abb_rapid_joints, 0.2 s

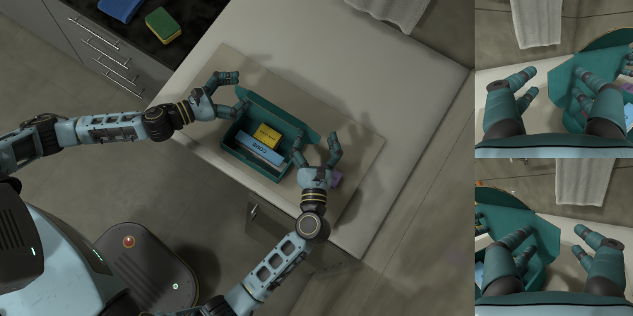R joints 20 18 2 86 85 -44 28, 662 -214 953, 80 60 -4, 60 -80 -1, 59, tips 18 -37 131, 19 37 131, -19 38 131, -19 -37 131. L joints 30 20 -47 98 -25 -30 148, 635 12 953, 92 -39 -4, -39 -92 0, 54, tips 18 37 131, 19 -33 131, -19 -33 132, -19 38 131. Torso joints 644. Base. Camera 251 -322 2045, 22 19 -96, 67 -75 0
T_ROB_R: MoveAbsJ [20.1,18.3,1.7,86.5,85.1,-43.7,28.0], vmax, fine, tool0;
T_ROB_R: g_MoveTo 58.8;
T_ROB_R: Set_thumb [18.3,-37.5,131.1];
T_ROB_R: Set_index [18.6,37.5,131.0];
T_ROB_R: Set_middle [-18.6,37.9,131.1];
T_ROB_R: Set_ring [-18.6,-37.4,131.5];
T_ROB_L: MoveAbsJ [29.6,20.3,-46.9,98.4,-25.0,-29.9,148.0], vmax, fine, tool0;
T_ROB_L: g_MoveTo 54.3;
T_ROB_L: Set_thumb [18.4,37.5,131.1];
T_ROB_L: Set_index [18.6,-33.1,131.2];
T_ROB_L: Set_middle [-18.6,-33.4,131.6];
T_ROB_L: Set_ring [-18.6,37.7,131.2];
Set_torso [644.0];
Set_base [0.0,0.0,0.0];

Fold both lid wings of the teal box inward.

T_ROB_R: MoveAbsJ [20.1,18.3,1.7,86.5,85.0,-43.7,28.1], vmax, fine, tool0;
T_ROB_R: g_MoveTo 59.4;
T_ROB_R: Set_thumb [18.3,-37.4,131.1];
T_ROB_R: Set_index [18.6,37.7,131.0];
T_ROB_R: Set_middle [-18.6,37.6,131.1];
T_ROB_R: Set_ring [-18.6,-37.8,131.5];
T_ROB_L: MoveAbsJ [29.7,20.3,-46.9,98.5,-24.9,-30.0,147.9], vmax, fine, tool0;
T_ROB_L: g_MoveTo 45.5;
T_ROB_L: Set_thumb [18.4,37.7,131.1];
T_ROB_L: Set_index [18.6,-23.1,130.2];
T_ROB_L: Set_middle [-18.6,-23.4,130.6];
T_ROB_L: Set_ring [-18.6,38.1,131.2];
Set_base [0.1,0.0,0.0];
